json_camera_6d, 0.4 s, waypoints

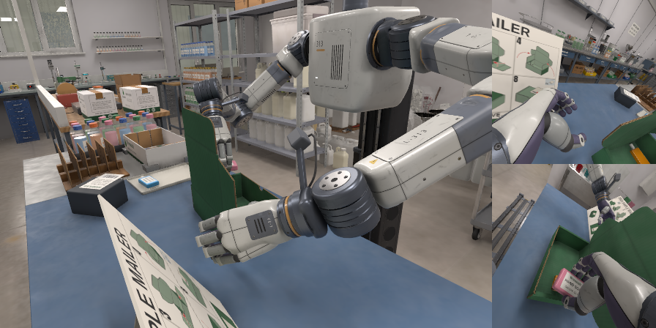R -61 1 868, 5 93 36, 24 33 -91, 41, tips 16 18 124, 21 74 125, 4 74 125, -13 73 121, -28 69 109. L -38 107 529, -37 26 89, 88 -21 42, 49, tips 15 -15 124, 21 -79 125, 4 -78 125, -13 -79 122, -28 -81 109. Base. Camera 428, -5 -94 -35
{"right": {"position": [-0.061, 0.001, 0.868], "rotation": [0.970, -0.133, 0.205, 0.238, 0.334, -0.912], "gripper": 0.041, "thumb": [0.016, 0.018, 0.124], "index": [0.021, 0.074, 0.125], "middle": [0.004, 0.074, 0.125], "ring": [-0.013, 0.073, 0.121], "little": [-0.028, 0.069, 0.109]}, "left": {"position": [-0.038, 0.107, 0.529], "rotation": [-0.294, -0.944, 0.151, 0.882, -0.207, 0.423], "gripper": 0.049, "thumb": [0.015, -0.015, 0.124], "index": [0.021, -0.079, 0.125], "middle": [0.004, -0.078, 0.125], "ring": [-0.013, -0.079, 0.122], "little": [-0.028, -0.081, 0.109]}, "base": [0.000, 0.000, 0.000]}

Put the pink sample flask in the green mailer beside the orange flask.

{"right": {"position": [-0.033, 0.048, 0.797], "rotation": [0.886, -0.204, 0.417, 0.461, 0.288, -0.839], "gripper": 0.026, "thumb": [0.015, 0.041, 0.119], "index": [0.021, 0.060, 0.122], "middle": [0.005, 0.066, 0.123], "ring": [-0.012, 0.071, 0.122], "little": [-0.028, 0.069, 0.109]}, "left": {"position": [-0.037, 0.107, 0.529], "rotation": [-0.293, -0.944, 0.150, 0.882, -0.206, 0.423], "gripper": 0.049, "thumb": [0.015, -0.016, 0.124], "index": [0.021, -0.078, 0.125], "middle": [0.004, -0.079, 0.125], "ring": [-0.013, -0.079, 0.122], "little": [-0.028, -0.081, 0.109]}, "base": [0.000, 0.000, -0.001]}
